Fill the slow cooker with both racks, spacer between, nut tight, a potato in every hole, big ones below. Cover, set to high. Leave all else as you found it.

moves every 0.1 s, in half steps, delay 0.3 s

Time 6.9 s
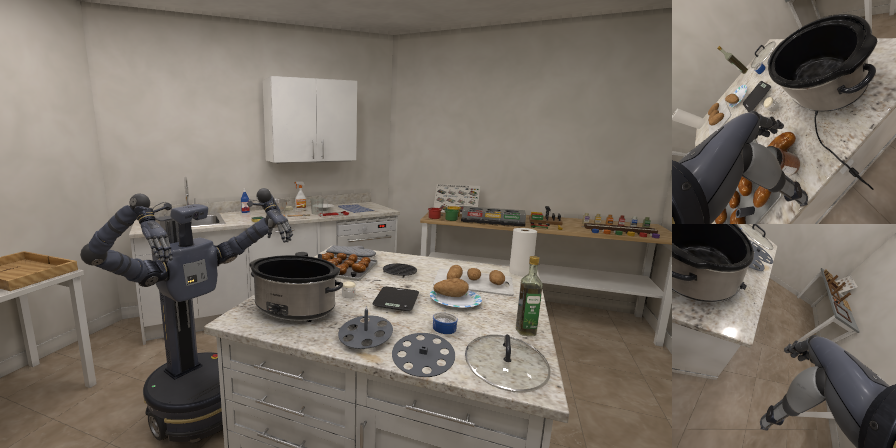C513 R332615613500600500576500435096t515488623i521606624m504606625r487607622l472604602e254620633 L430624709500600500424500565096t515512623i521394624m504394625r487393622l472396602e414619792

hold
R500498500 L500498500
R500494500e500494500 L500494500e500494500
R500486500e500486500 L500486500e500486500
R499480502e500480500 L499478502e500478500
R499474502e498474499 L499474502e500474500
R500468500e498468499 L500468500e500468500
R500462500e500462500 L500462500e500462500
R500456500e502458501 L500456500e498458499
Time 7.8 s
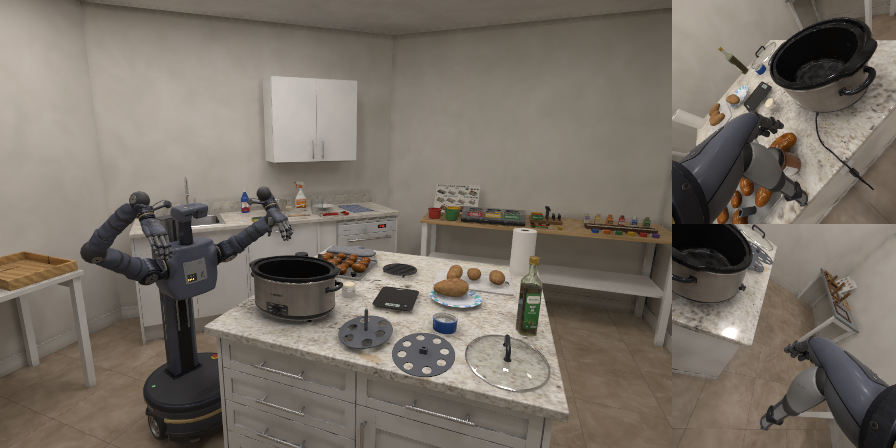C513 R332612613500600500576500435096t515488623i521606624m504606625r487607622l472604602e255618634 L430621709500600500424500565096t515512623i521394624m504394625r487393622l472396602e413617792

R500450500e503454502 L500450500e498456496
R499450502e503454502 L500452500e499456497
R499456502e502458501 L500456500e500458500
R500460500e500460500 L500460500e500460500
R501458498e500460500 L500458500e500458500
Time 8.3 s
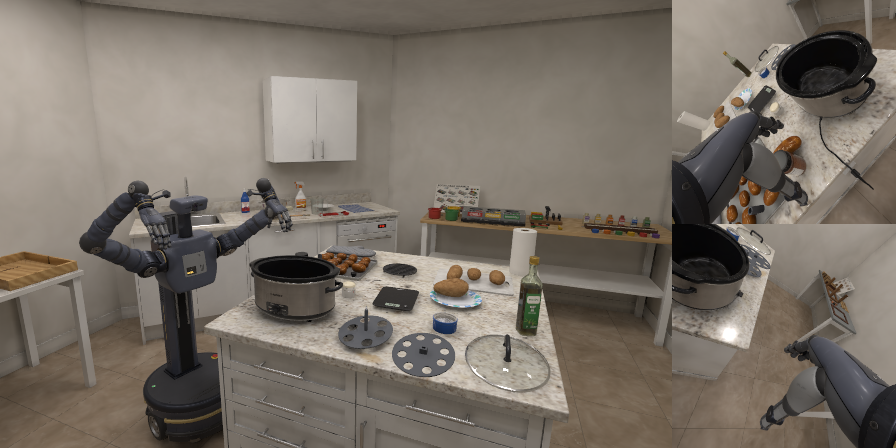C513 R332601613500600500576500435096t515488623i521606624m504606625r487607622l472604602e255607634 L430610709500600500424500565096t515512623i521394624m504394625r487393622l472396602e413606792

R500458500e500458500 L500458500e500458500
R500458500e500458500 L499458502e500458500
R500458500e500458500 L499458502e500458500
R500460500e498460499 L500460500e500460500
R500460500e500460500 L500460500e500460500
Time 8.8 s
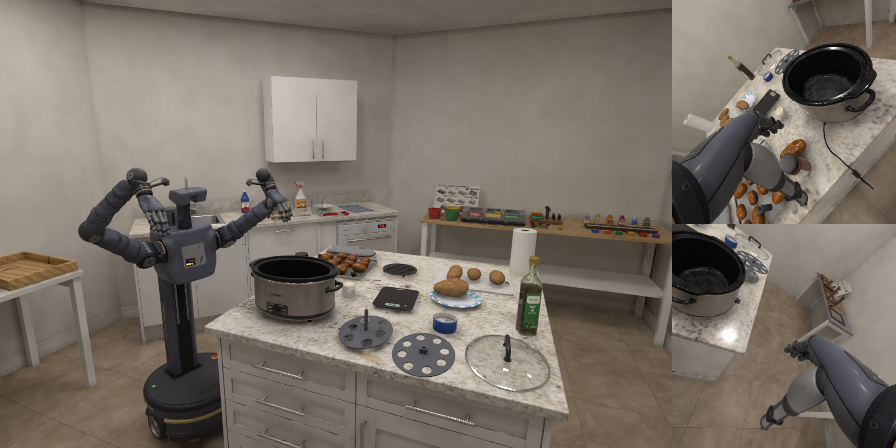C513 R332589613500600500576500435096t515488623i521606624m504606625r487607622l472604602e255595634 L430598709500600500424500565096t515512623i521394624m504394625r487393622l472396602e413594792

R500460500e500460500 L500460500e500460500
R499460502e498460499 L500460500e500460500
R499458502e500458500 L500458500e500458500
R500458500e500458500 L499458502e500458500
R500460500e500460500 L497460501e500460500
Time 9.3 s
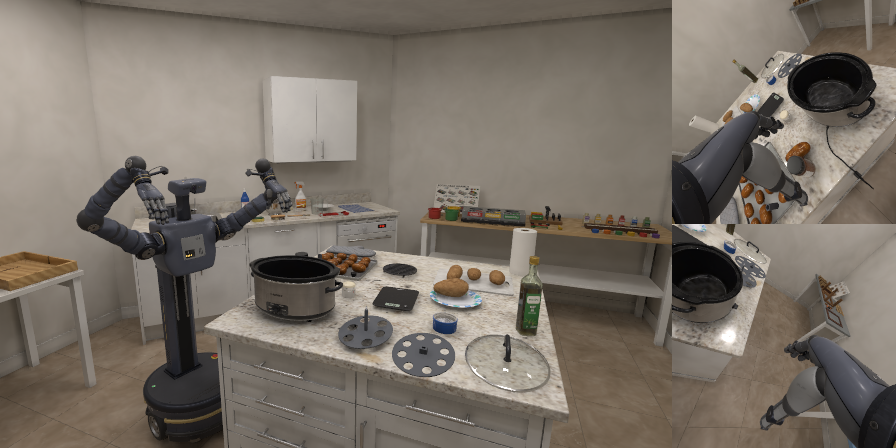C513 R332578613500600500576500435096t515488623i521606624m504606625r487607622l472604602e255584634 L430587709500600500424500565096t515512623i521394624m504394625r487393622l472396602e413583792

R500462500e500462500 L500462500e500462500
R500462500e500462500 L500460500e500462500
R500460500e500460500 L500460500e500460500
R500460500e500460500 L500460500e500460500
R500460500e500460500 L500462500e500460500
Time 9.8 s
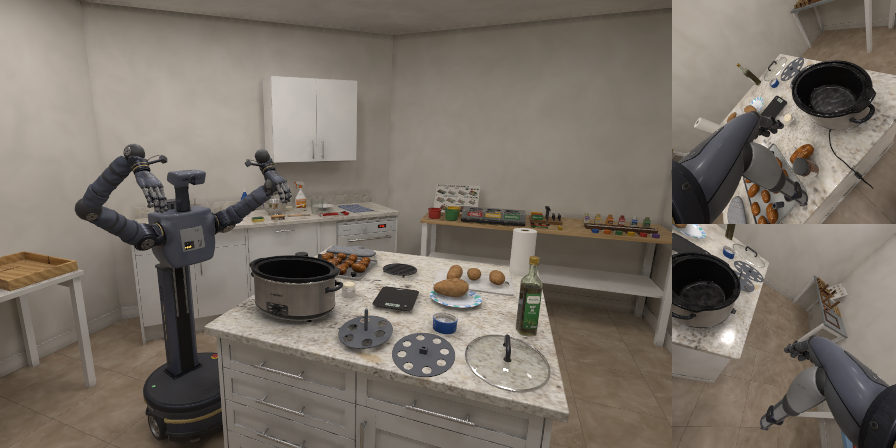C513 R332567613500600500576500435096t515488623i521606624m504606625r487607622l472604602e255573634 L430576709500600500424500565096t515512623i521394624m504394625r487393622l472396602e413572792

R500462500e498462499 L500462500e500460500
R500458500e500460500 L500458500e500460500
R500458500e500460500 L500458500e500460500
R499460502e498460499 L500460500e500460500
R499460502e498460499 L499460502e500460500
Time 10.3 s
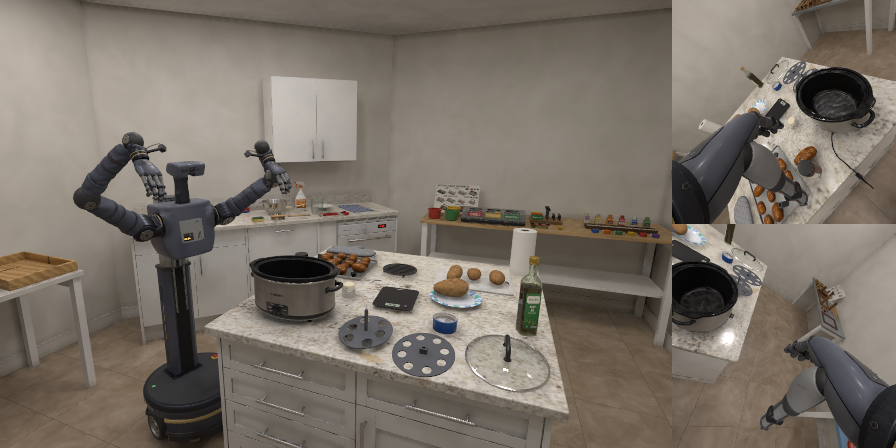C513 R332556613500600500576500435096t515488623i521606624m504606625r487607622l472604602e255562634 L430565709500600500424500565096t515512623i521394624m504394625r487393622l472396602e413561792

R500460500e498460499 L499460502e501460503
R500456500e500458500 L500456500e500458500
R500456500e500458500 L500456500e500458500
R500458500e500458500 L500458500e500458500
R500458500e500458500 L500458500e500458500
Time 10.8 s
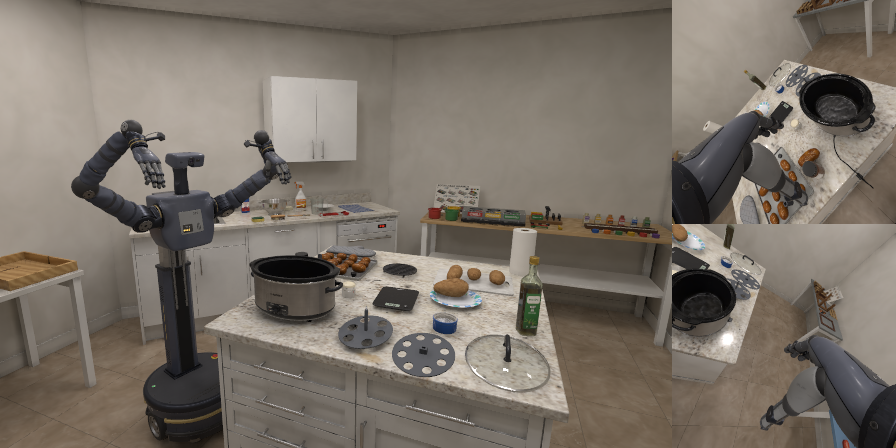C513 R332545613500600500576500435096t515488623i521606624m504606625r487607622l472604602e255551634 L430554709500600500424500565096t515512623i521394624m504394625r487393622l472396602e413550792

R500458500e500458500 L500458500e500458500
R499458502e500458500 L500458500e500458500
R499460502e498460499 L500460500e499458502
R500458500e500458500 L499458502e500458500
R500458500e500458500 L499458502e500458500
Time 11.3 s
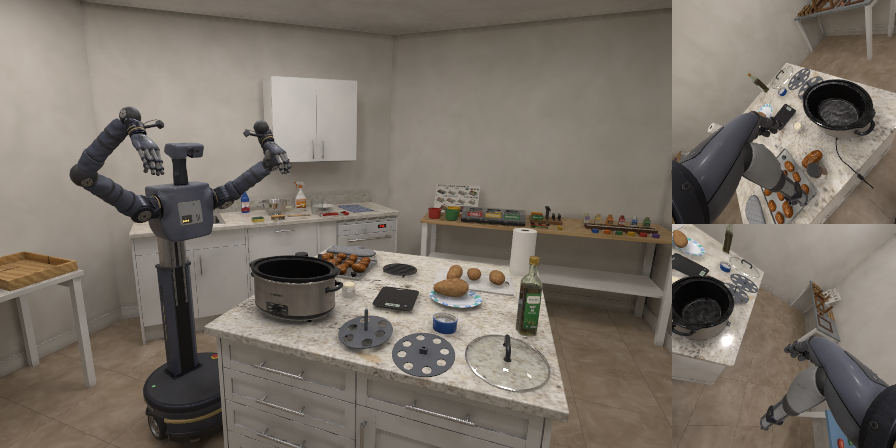C513 R332533613500600500576500435096t515488623i521606624m504606625r487607622l472604602e255539634 L430542709500600500424500565096t515512623i521394624m504394625r487393622l472396602e413538792

R500458500e500458500 L500458500e500458500
R500462500e498460499 L500462500e502460501
R500468500e495464497 L500468500e502462504
R500474500e495470497 L500474500e502468504
R500482500e498478499 L500480500e502478501
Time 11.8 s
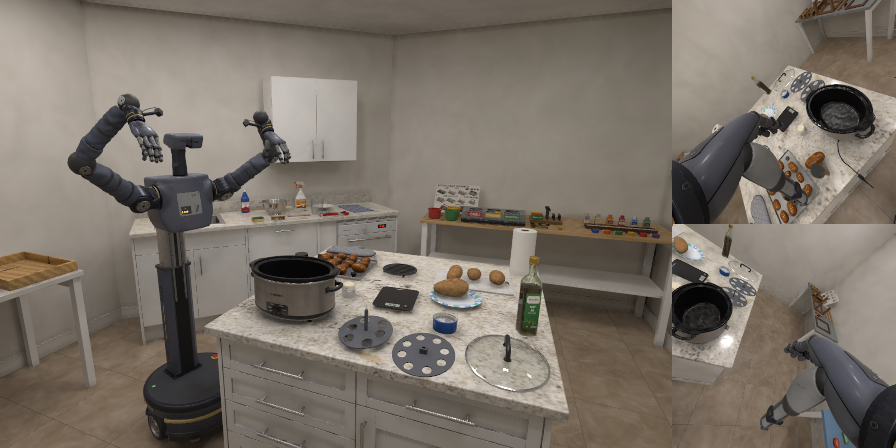C513 R332522613500600500576500435096t515488623i521606624m504606625r487607622l472604602e255528634 L430531709500600500424500565096t515512623i521394624m504394625r487393622l472396602e413527792

R500488500e500488500 L500488500e500488500
L500494500
R500496500
hold
hold
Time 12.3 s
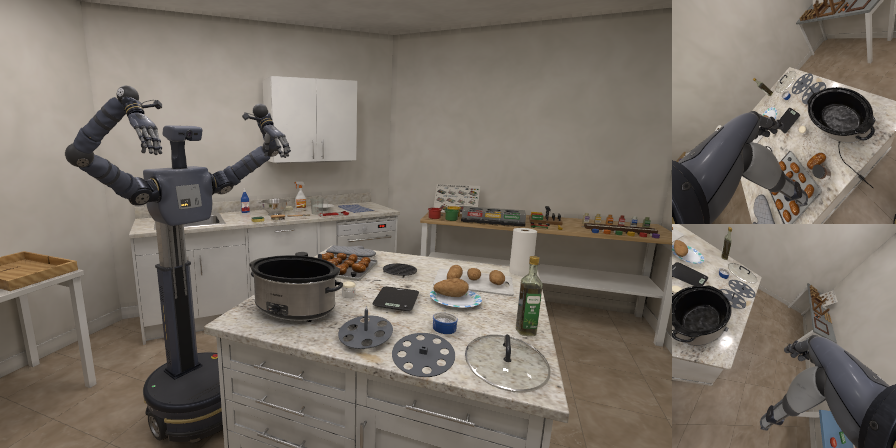C513 R332516613500600500576500435096t515488623i521606624m504606625r487607622l472604602e254521633 L430524709500600500424500565096t515512623i521394624m504394625r487393622l472396602e414520792

hold
L511516502500488500500
L521536503500472500500
L536558505500458500500
L545574505500446500500
L550584506500440500500
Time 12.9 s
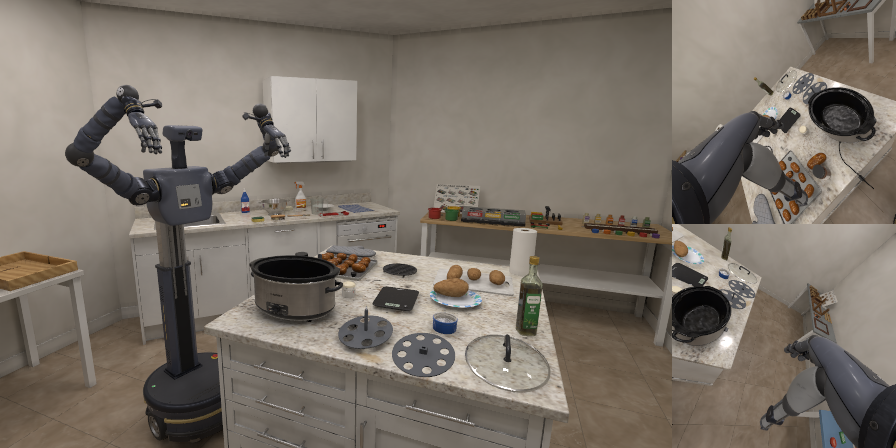C513 R332515613500600500576500435096t515488623i521606624m504606625r487607622l472604602e255521633 L431525709500600500422500562096t515512623i521394624m504394625r487393622l472396602e414520793

L551584504500438500500e509512484
L550584506500438500500e509512477
L548582505500438500500e511516469
L548582505500440500500
L546576504501444498500
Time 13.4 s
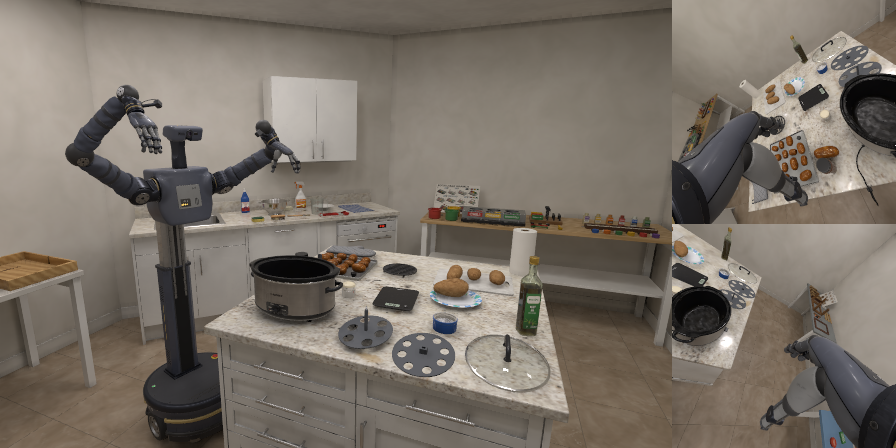C513 R333515613500600500576500435096t515488623i521606624m504606625r487607622l472604602e254521633 L443545710500600500401500517096t515512623i521394624m504394625r487393622l472396602e417524791

L536560505501456498500e503508467
L524540502500470500500e497494477
L510518503500484500500e495492488
hold
L499498502
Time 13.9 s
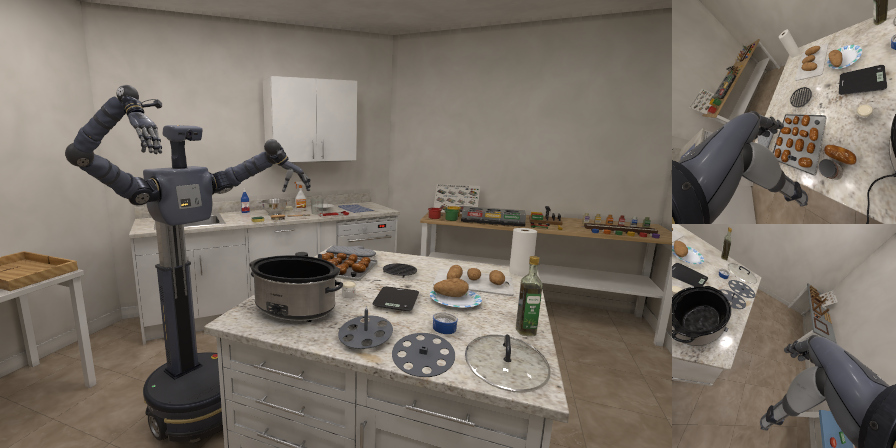C513 R333515613500600500576500435096t515488623i521606624m504606625r487607622l472604602e254521633 L455566711500600500406500465096t515512623i521394624m504394625r487393622l472396602e419529782

L500498500
hold
Lr500502500
Li501500500m501500500r500520501l501508504
Li502500500r501552487l503537506
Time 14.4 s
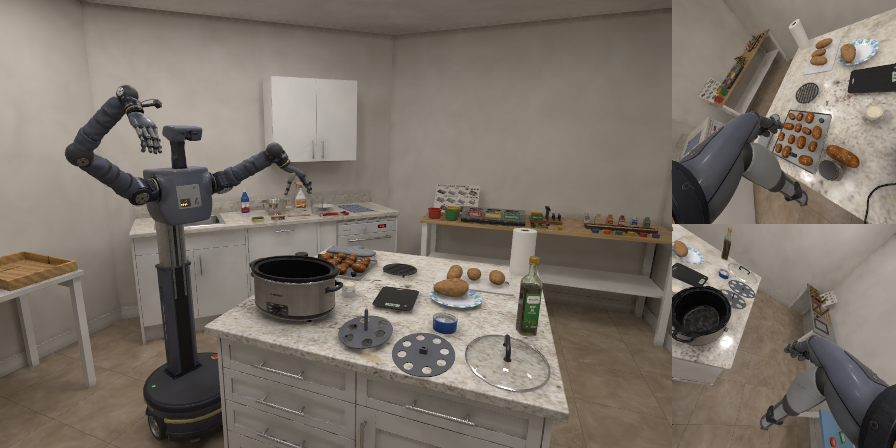C513 R332515613500600500576500435096t515488623i521606624m504606625r487607622l472604602e255521633 L456568712500600500409500459096t515512623i521394624m504394625r487393622l472396602e419528781

Lm502500500r502563458l507561486
Li502500500r502544447l507556457
Lr502516459l505528452
Lr501502485l501504470
Lr500500498l500499493
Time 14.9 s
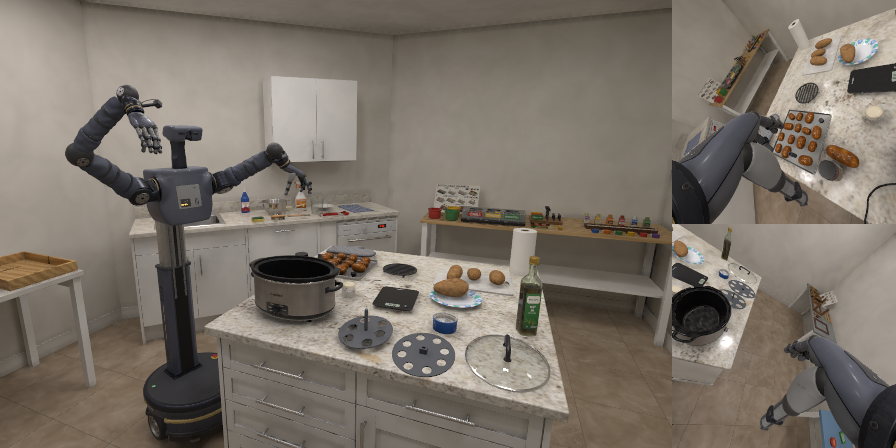C513 R332515613500600500576500435096t515488623i521606624m504606625r487607622l472604602e255521633 L456569712500600500409500459096t515512623i523395624m505394625r488444609l474433608e419528781

Lr500500498l500500498
Ri499500500m500493500r500499500 Lr500499497l500500498
Ri497500500m500467494r500480501l501492504 Ll500500498
Ri495500500m501444473r501448487l503463506 Lr500500498
Ri495500500m502448456r502436457l507439486
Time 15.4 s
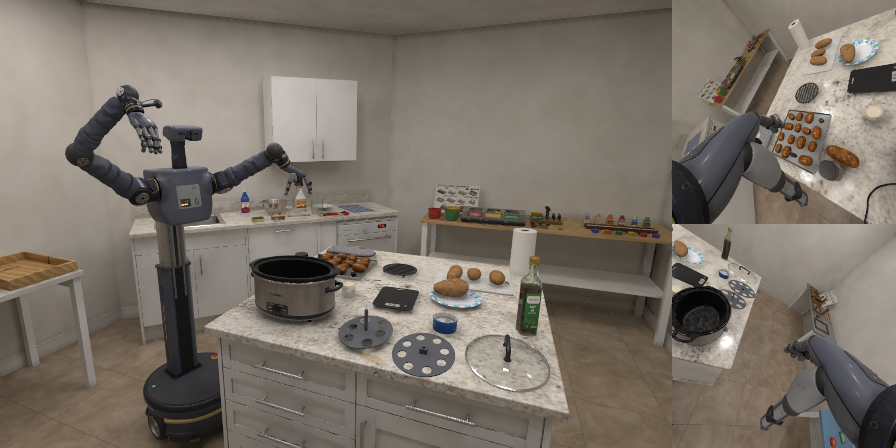C513 R332515613500600500576500435096t515488623i521606624m504606625r487607622l472604602e255521633 L457569712500600500409500459096t515512623i524395624m506394625r490460569l479461561e419528781

Rm501470460r502456447l507444457
Rr502484459l505472452
Rr501498485l501496470
Rm501499494r500500498l500501493
Rr500500498l500500498
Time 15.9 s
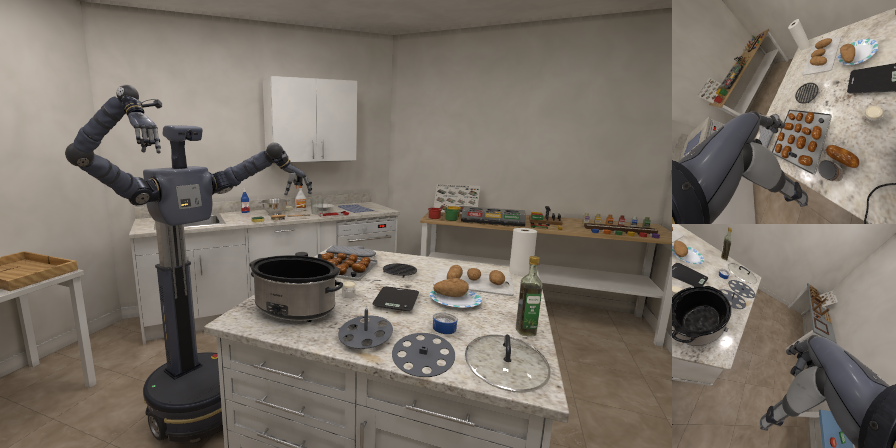C513 R332515613500600500576500435072t515488623i515605624m506544582r489540577l480539579e255521633 L457569712500600500409500459096t515512623i524395624m506394625r490460566l479461560e419528781

Rr500500498l500500498
Rm500500499l500500498
Rr500500498
B501500497
B504500489
B507500479
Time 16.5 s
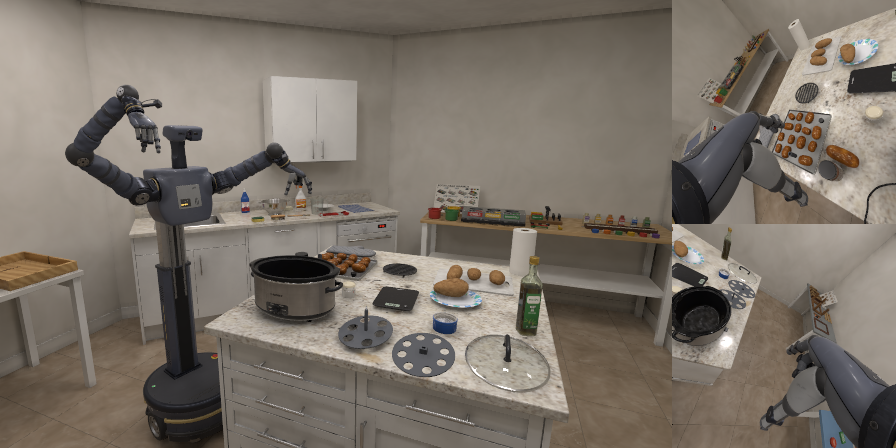C513 R332515613500600500576500435072t515488623i515605624m506543574r490539568l479539560e255521633 L457569712500600500409500459096t515512623i524395624m506394625r490460566l479461560e419528781

B510500469
R499502495 L500500493 B513499459
R496502495 B517499451
L497500494 B519499444
B521499438
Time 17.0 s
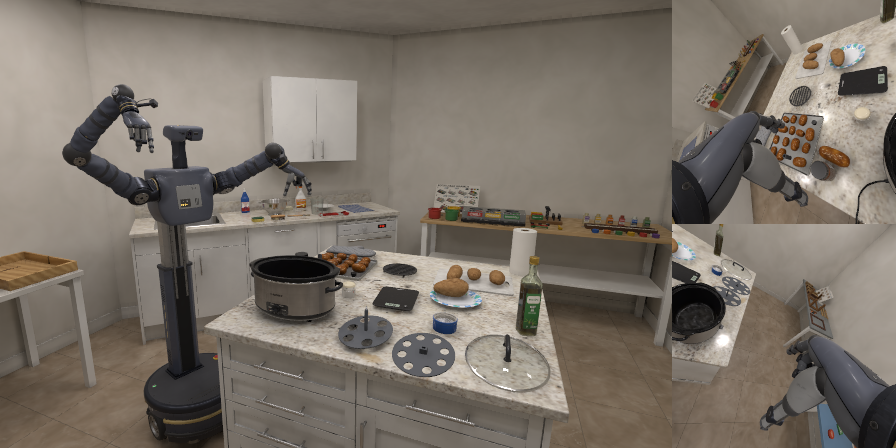C513 R327515610500600500572500431072t515488623i515605624m506543574r490540566l479539560e250521634 L456568702500600500407500464096t515512623i524395624m506394625r490460566l479461560e422528772

B523499431
R498500499 B525498427
B526498423
B527498422
R496500500 B527498421
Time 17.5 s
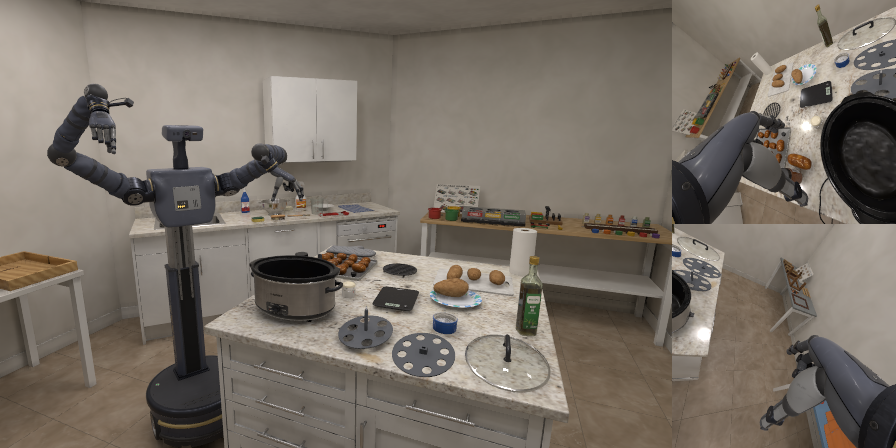C513 R301515599500600500555500417072t515488623i515605624m506543574r490540566l479539560e232521639 L448569659500600500401500485096t515512623i524395624m506394625r490460566l479461560e430528735

B527498421
B526498422
B525498425
B524498429
B522498435
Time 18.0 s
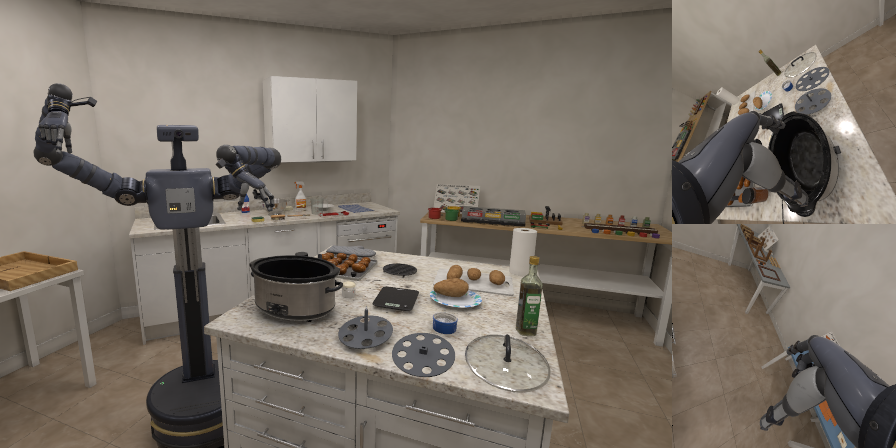C513 R264515593500600500528500404072t515488623i515605624m506543574r490540566l479539560e210521653 L422569607500600500401500515096t515512623i524395624m506394625r490460566l479461560e428528685

B520499442
R502500501 B518499449
B515499456
R503498502 B512499464
L502498504 B509499474
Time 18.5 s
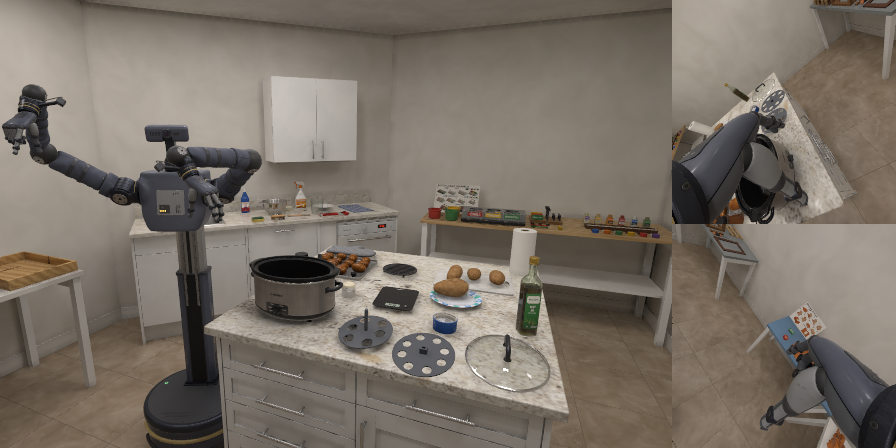C513 R231515597500600500502500400072t515488623i515605624m506543574r490540566l479539560e195521669 L387569570500600500409500541096t515512623i524395624m506394625r490460566l479461560e414528644

B505499484
R506498501 L507500504 B502499493
L507500504 B506499495
B514499490
B524499485
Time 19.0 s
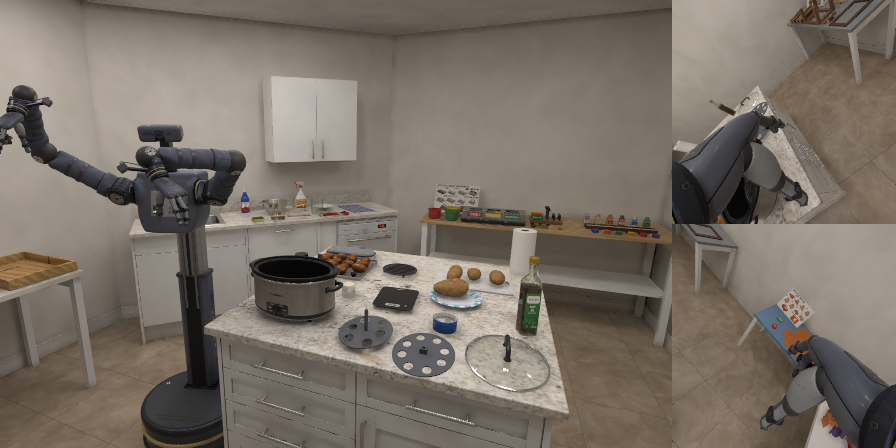C513 R217515602500600500490500401072t515488623i515605624m506543574r490540566l479539560e190521677 L368569556500600500414500551096t515512623i524395624m506394625r490460566l479461560e404528626

B534499480
R490508485 B543499475
R493506489 B551498469
L498502496 B557498464
L498500499 B560498461
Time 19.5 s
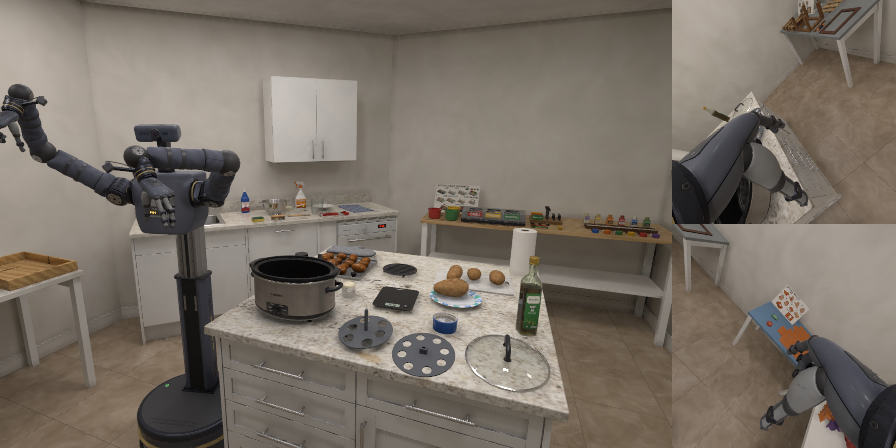C513 R211514599500600499484499401072t515488623i515605624m506543574r490540566l479539560e187521674 L360568545500600500417500556096t515512623i524395624m506394625r490460566l479461560e398528612

B563498458
L496500500 B565497456
B564497457
B561498460
B557498463
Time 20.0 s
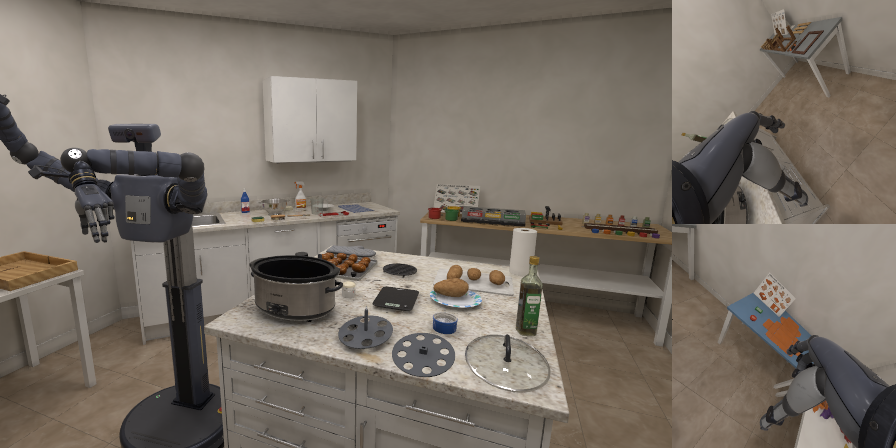C513 R190515583500600500470500404072t515488623i515605624m506543574r490540566l479539560e177521662 L329569508500600500426500567096t515512623i524395624m506394625r490460566l479461560e377528570

B552498464
L505496507 B545498469
B537499477
B528499484
L507496504 B518500489
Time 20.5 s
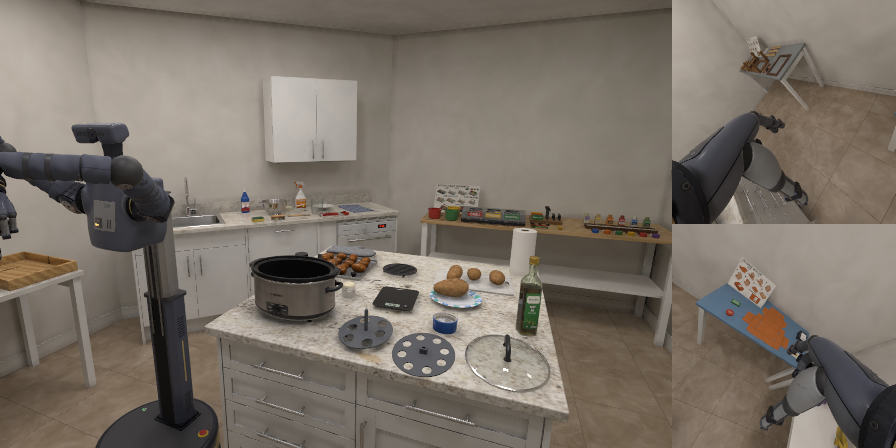C513 R164516570500600500456500410072t515488623i515605624m506543574r490540566l479539560e165521652 L290569475500600500437500578096t515512623i524395624m506394625r490460566l479461560e348528529

R509496505
B502500501
B503500504
B507500508
B511500514
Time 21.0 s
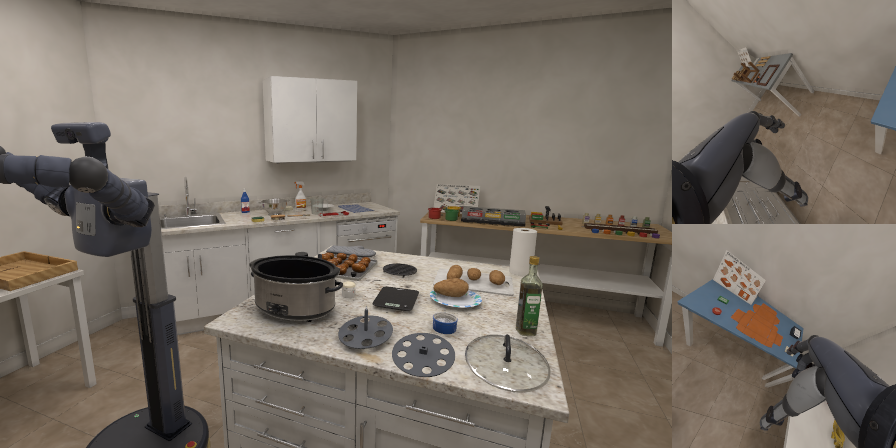C513 R153516566500600500451500413072t515488623i515605624m506543574r490540566l479539560e159521647 L274569463501600500442500581096t515512623i524395624m506394625r490460566l479461560e335528515

B514500520
R495504488 L498506492 B517500526
B520500531
B523501536
B525501541
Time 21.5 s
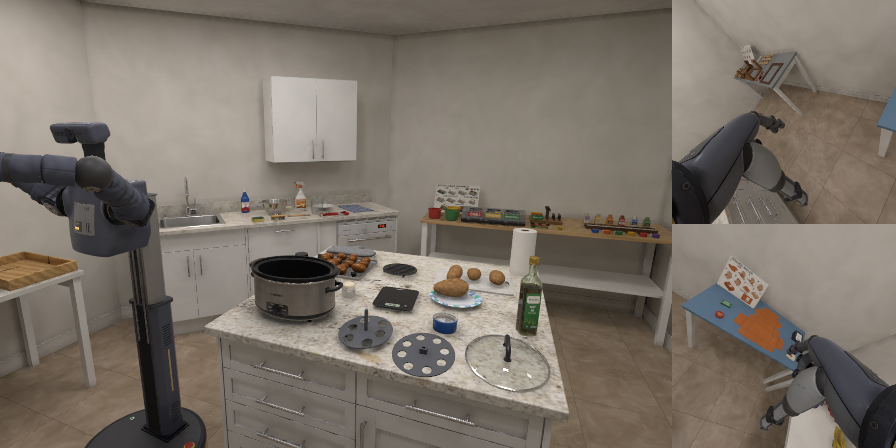C513 R155515558500600500454500411072t515488623i515605624m506543574r490540566l479539560e157521638 L280568460500600500439500579096t515512623i524395624m506394625r490460566l479461560e338528513

L503500499 B528501545
B531501549
B535502553
R503500495 B537502557
B539502560
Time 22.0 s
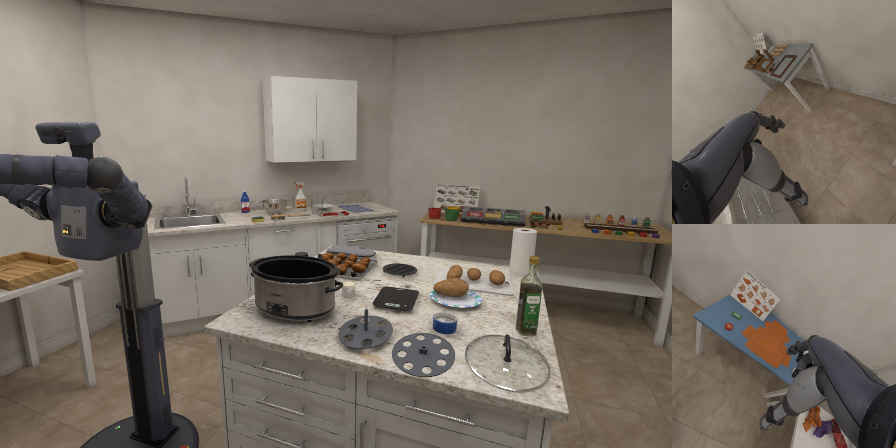C513 R160515530500600500466500406072t515488623i515605624m506543574r490540566l479539560e151521610 L297568450500600500429500570096t515512623i524395624m506394625r490460566l479461560e348528509

B541503563
L504500500 B544503567
B546504569
R502500497 B548504571
B550504572
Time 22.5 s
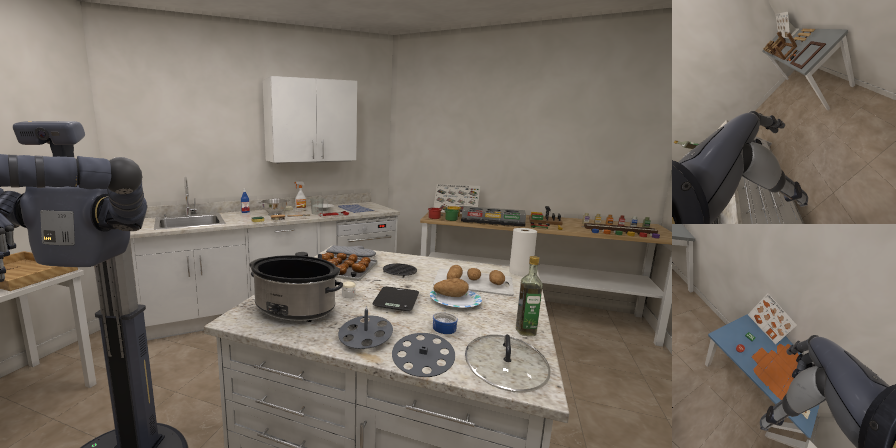C513 R176515487500600500487500401072t515488623i515605624m506543574r490540566l479539560e150520563 L326568437500600500416500554096t515512623i524395624m506394625r490460566l479461560e363528506

B551504574
B553505577
B554505578
B555505578
B556505580
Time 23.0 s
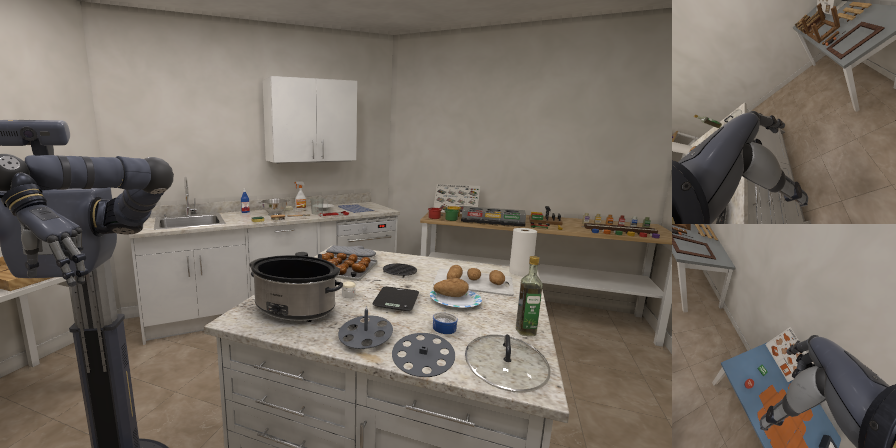C513 R209515437500600500514500401072t515488623i515605624m506543574r490540566l479539560e164520504 L367569430500600500404500529096t515512623i524395624m506394625r490460566l479461560e384528507

B557505582
B558505582
B558505583
B559505584
B559505585
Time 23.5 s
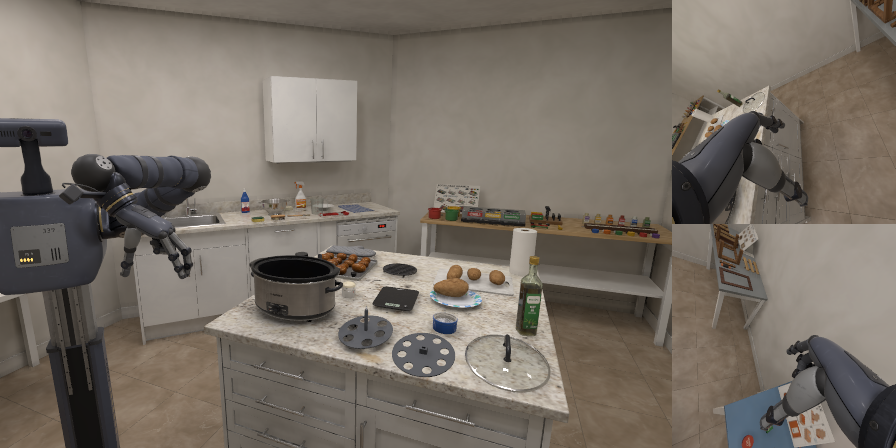C513 R261515394500600500544500410072t515488623i515605624m506543574r490540566l479539560e198520444 L414569437500600500400500498096t515512623i524395624m506394625r490460566l479461560e407528516

B559506585
B558506585
L501500505 B558505583
B557505581
B557505582
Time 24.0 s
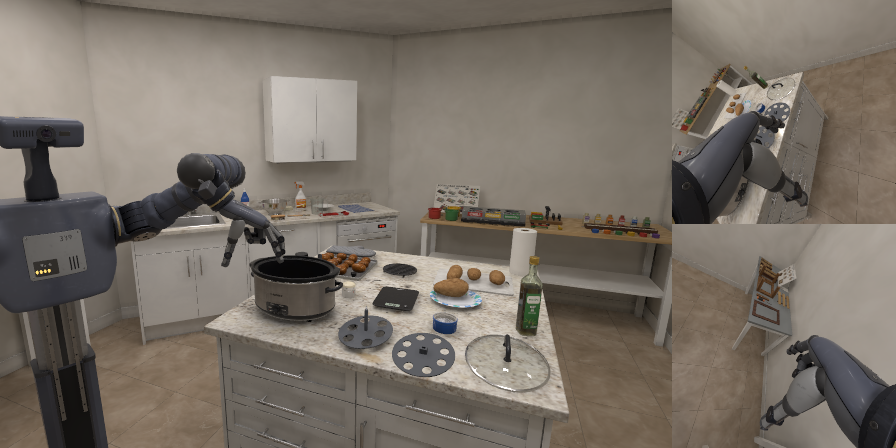C513 R329515369500600500571500430072t515488623i515605624m506543574r490540566l479539560e253520395 L459569459500600500406500465096t515512623i524395624m506394625r490460566l479461560e426528531

B556505581
B555505579
B554505577
B552505574
B551504571
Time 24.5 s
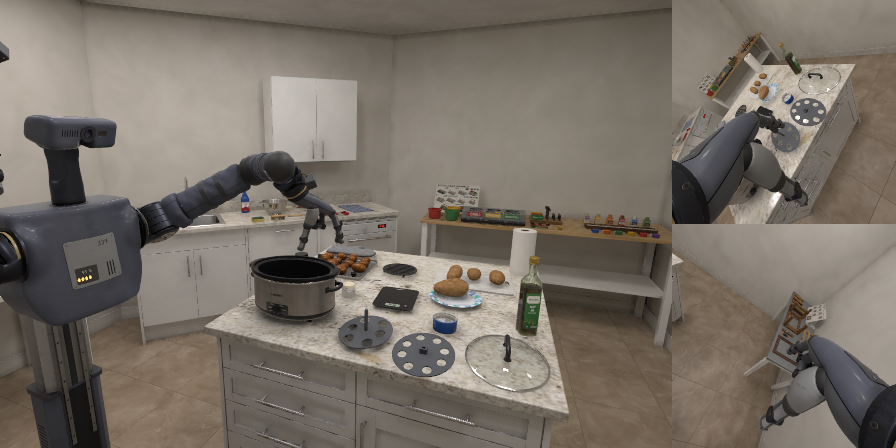C513 R399515366500600500590500456072t515488623i515605624m506543574r490540566l479539560e318520367 L494569494500600500422500437096t515512623i524395624m506394625r490460566l479461560e440528551

B549504567
L497498501 B547504565
B545504563
B544503559
B542503554
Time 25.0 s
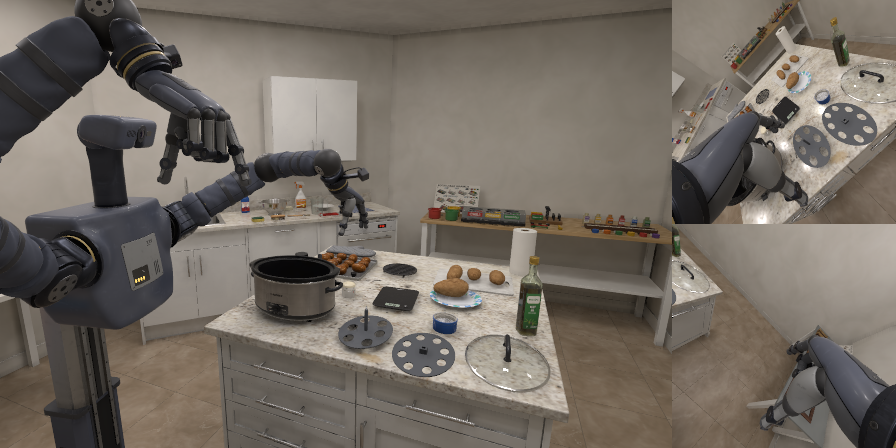C513 R461515385500600500599500484072t515488623i515605624m506543574r490540566l479539560e384520361 L514569534500600500444500417096t515512623i524395624m506394625r490460566l479461560e446528573

B539503552
B536502548
R494498499 L496498500 B534502543
B531502540
B528501536
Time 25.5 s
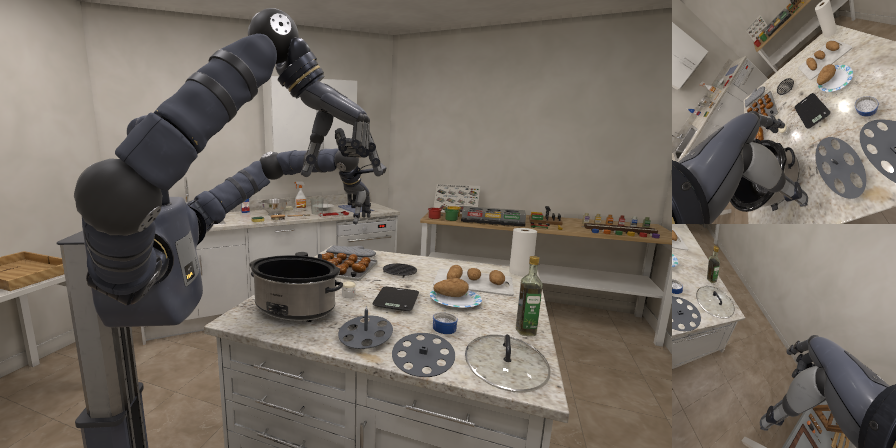C513 R507515413500600500600500509072t515488623i515605624m506543574r490540566l479539560e437520371 L522569571500600500466500406096t515512623i524395624m506394625r490460566l479461560e445528592

B526501530
B523501528
L499500497 B520501525
B517500520
B514500517
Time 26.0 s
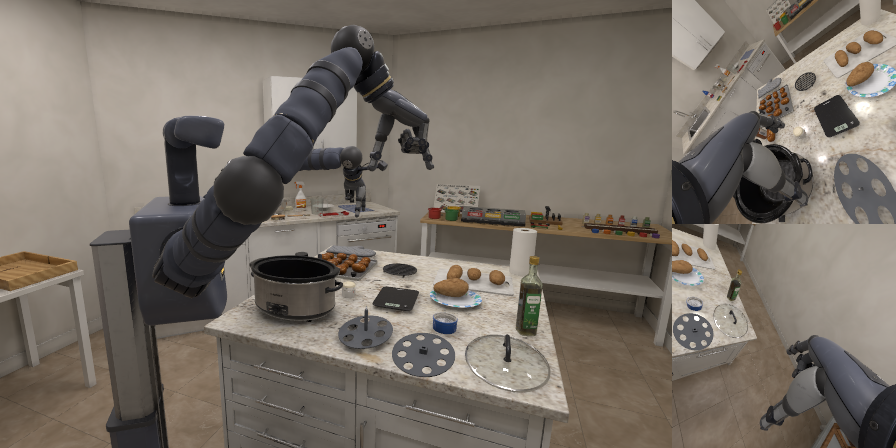C513 R533515439500600500597500526072t515488623i515605624m506543574r490540566l479539560e472520386 L521569597500600500483500402096t515512623i524395624m506394625r490460566l479461560e443528604

R496500495 L499496497 B511500514
B508500512
B505500508
hold
R497498498
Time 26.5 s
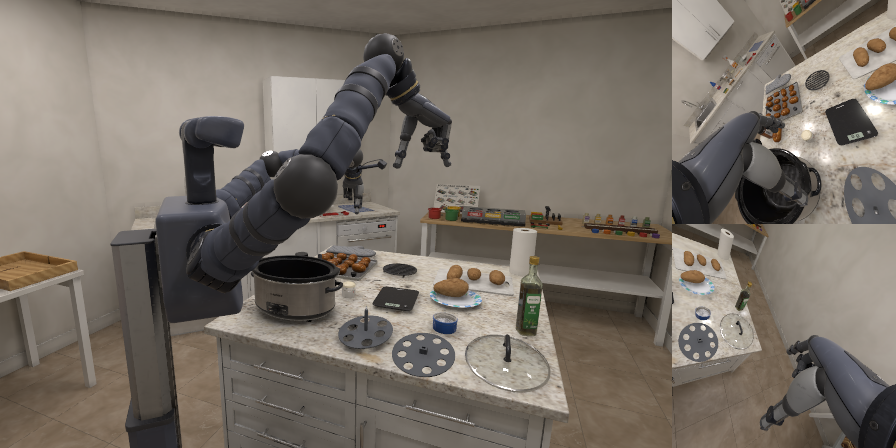C513 R546515453500600500594500534072t515488623i515605624m506543574r490540566l479539560e489521395 L521569610500600500491500400096t515512623i524395624m506394625r490460566l479461560e442528610

hold
hold
hold
hold
hold
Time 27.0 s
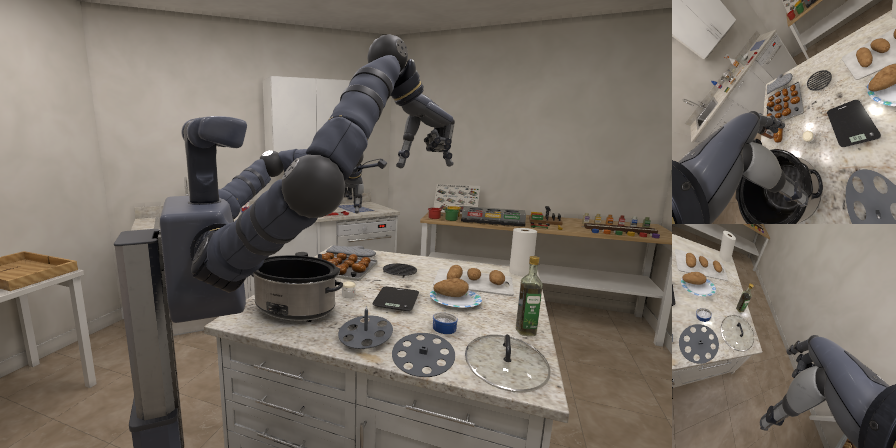C513 R547515454500600500594500535072t515488623i515605624m506543574r490540566l479539560e491521396 L520568611500600500492500400096t515512623i524395624m506394625r490460566l479461560e442528611

hold
L498500499
hold
hold
hold
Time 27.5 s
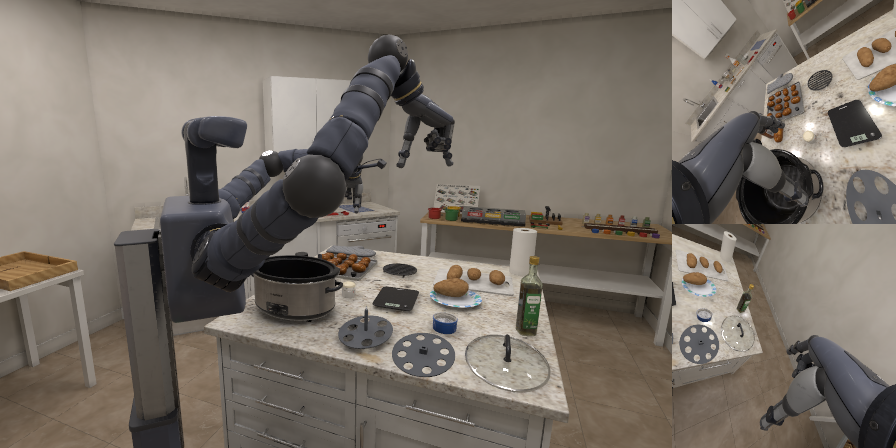C513 R547515455500600500594500535072t515488623i515605624m506543574r490540566l479539560e492521396 L520569612500600500492500400096t515512623i524395624m506394625r490460566l479461560e442528611

hold
hold
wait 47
R505500528510498503500t500501500i500499500 L502510492500512500500t500497501i500503501m500501500
R509502561523494509500t500503501i500497501 L503520483500524500500t500492502i500507502m500504500r500500498l500500499
R508502590534492513500i500498501 L504528481500530500500t500498500i500504501m500501500r500500499l500499500
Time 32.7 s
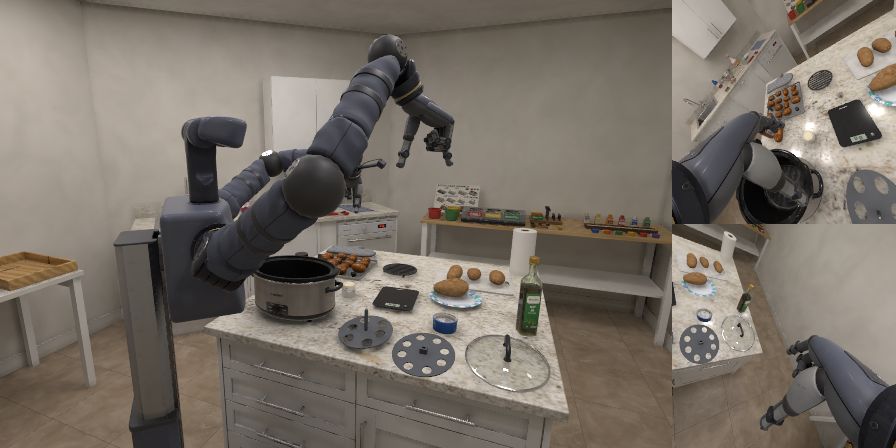C513 R547515455500600500594500535072t515488623i515605624m506543574r490540566l479539560e492521396 L520569611500600500492500400096t515512623i524395624m506394625r490460566l479461560e442528611

R507502608543492518500t500503501i500497501 L506530482500534500500t500488503i500508502m500508501r500500498l500500498
R501498614547494523500 L505532480500534500500t500499500i500501500m500503500r500500501l500500501
R498492612548494528500t500502501i500497501e529508530 L504532477500534500500t500493501i500501500m500503500l501500500
R495486608550496534500t500502500e528510532 L504530477498534499500t500486501i499505501m500505500r500500499l500500499
R493482607554498538500t500503500i500497500e532518532 L504528477498534499500t500499499i500502499m500504500r500500501l501500500
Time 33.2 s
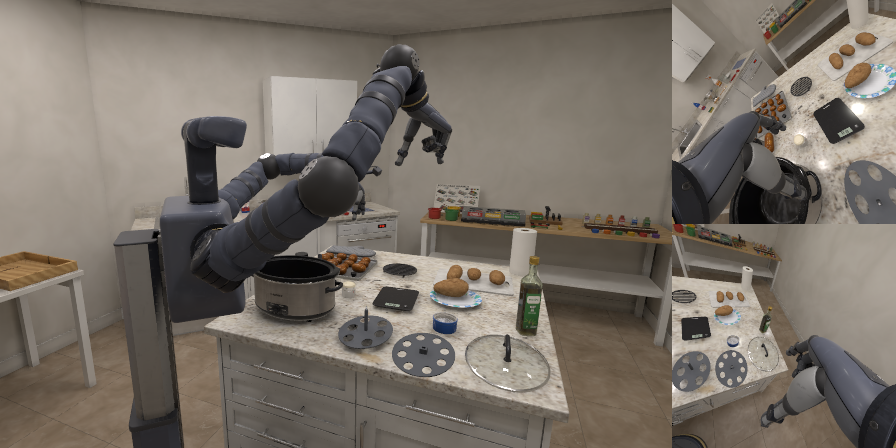C513 R548515477488595527591500541067t515491624i515602625m506543574r490540566l479539560e497522402 L521575607500600500468500405089t515504625i524402626m506399626r490460565l479461559e439531614

R496476606556500544500t500507502i500491502m500500499r500501499l500500499e533524535 L504530477500534500500t500501499m500504500l500500501
R500468604556502551500t500502500i500499500m500501500r500501500l500501500e534526538 L506532478500536500500t500504498m500504499l500500501
R506462598558502559500t500502500i500500499l500501500e535530539 L505532480500536500500t500500499i500503499m500504499
R513458593560504565500i500500499l500500501 L503532479500534500500t500494500i500503500m500503500r500500499
R525456581558506571500 L504532477498534499500t500482500i499510501m500509500r500500497l500500498
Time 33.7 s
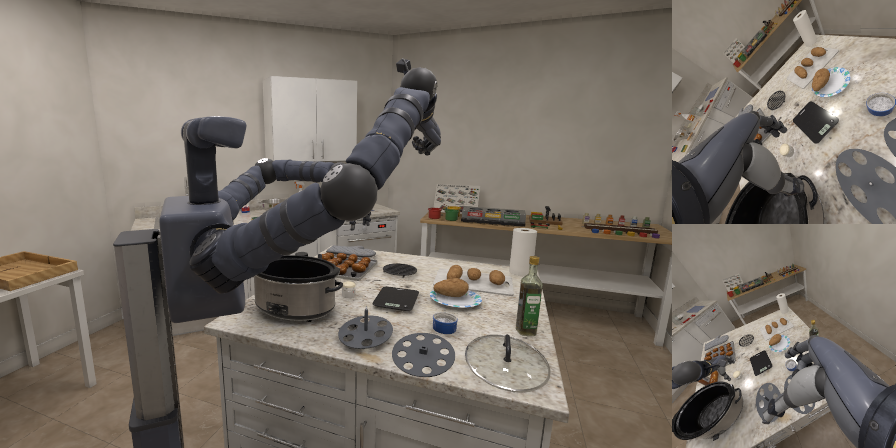C513 R546509508458562566588511545058t515496625i515596626m506543574r490540566l479539559e506525412 L522583600500600500439500421080t515499625i524405626m506404626r490460566l479461560e436535618

R535458567558506575500t500501499i500498500l500499500 L504530477498534499500t500495500i500506500m500505500r500499500l501500500e490514510
R548464553554508578500t499500500 L504530477500534500500m500505500r500500501
R559472541549508579500t500508501i500491501m500499498r500500498l501500498 L506530478500534500500t500499500i501500500m500502500r500500501l500500501
R572484532546508580500t500503500i500498500m500499500r500499500l501500500 L504530477500534500500t500488499i500503500m500506500r500500498l500500498
R582496526545508582500t500505501i500495501m500500499r500500499l500500499 L504530477498534499500t499500500i500501500m500501500r499500500l499500500
